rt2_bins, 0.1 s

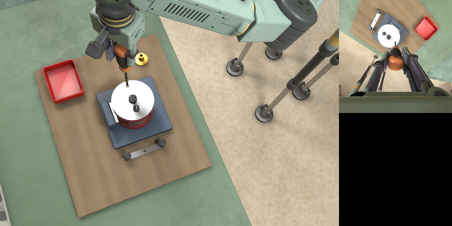R 818 35 1074, 0 0 -100, 51 -86 0, 31. Base. Camera 941 377 1752, -21 -25 -95, -88 48 7

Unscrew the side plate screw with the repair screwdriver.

0 128 128 128 128 128 170 255 128 128 128
